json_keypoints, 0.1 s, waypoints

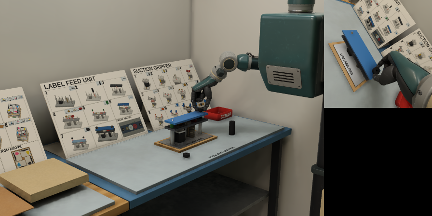R 543 -178 136, 1 -2 -100, 87 49 0, 8, tips 15 31 124, 16 65 126, 6 44 66, -10 40 59, -21 40 53. Base. Camera -529 1175 597, 67 -70 -26, -72 -69 0
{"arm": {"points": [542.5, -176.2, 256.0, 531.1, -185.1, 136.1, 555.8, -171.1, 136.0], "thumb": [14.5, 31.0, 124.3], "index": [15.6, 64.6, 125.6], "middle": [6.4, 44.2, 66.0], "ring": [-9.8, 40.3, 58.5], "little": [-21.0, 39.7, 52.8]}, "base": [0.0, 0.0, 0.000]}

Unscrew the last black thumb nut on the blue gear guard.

{"arm": {"points": [541.6, -176.6, 257.1, 538.5, -185.6, 137.1, 547.9, -168.0, 137.2], "thumb": [16.8, 45.4, 119.5], "index": [17.2, 48.5, 120.5], "middle": [6.4, 44.2, 63.4], "ring": [-10.0, 40.9, 57.3], "little": [-20.9, 40.6, 51.1]}, "base": [-0.5, -0.6, 0.000]}
